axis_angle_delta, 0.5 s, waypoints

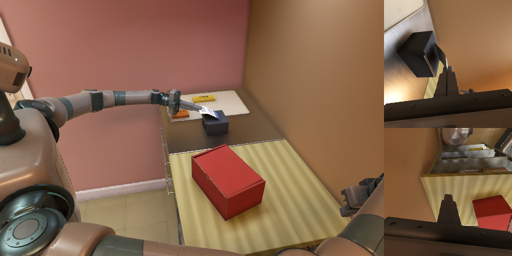R 798 -383 1124, 20 37 -91, -87 49 1, 0. L 787 430 1062, 66 -74 -12, 13 -4 99, 0. Base. Camera 195 -593 1745, 39 73 -56, 88 -48 -2

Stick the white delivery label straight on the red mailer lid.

right position: 0.0 0.0 0.0
left position: -0.6 -10.7 5.9; rotation: 0.05 0.12 -0.99 1.9; gripper: 0.0
base: 0.0 0.0 0.0
